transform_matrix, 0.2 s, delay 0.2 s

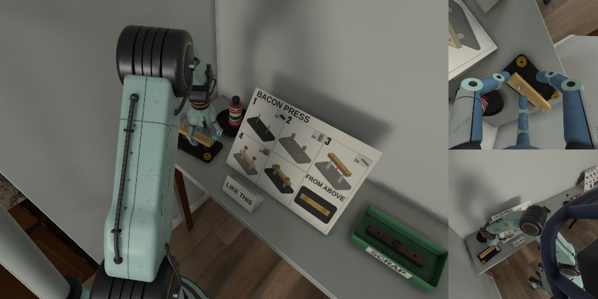R 492 164 115, 1 1 -100, -17 99 1, 52, tips 0 -34 146, 29 17 147, -30 17 147. Base. Camera -71 -189 811, 59 29 -76, 43 -90 -1
matrix: -0.986 -0.168 0.009 0.492 -0.168 0.986 0.011 0.164 -0.010 0.010 -1.000 0.115; gripper: 0.052; thumb: 0.000 -0.034 0.146; index: 0.029 0.017 0.147; middle: -0.030 0.017 0.147
base: 0.000 0.000 0.000

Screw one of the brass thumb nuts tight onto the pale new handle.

matrix: -0.705 -0.710 0.003 0.483 -0.710 0.705 0.003 0.151 -0.004 0.000 -1.000 0.090; thumb: 0.000 -0.035 0.146; middle: -0.029 0.017 0.147
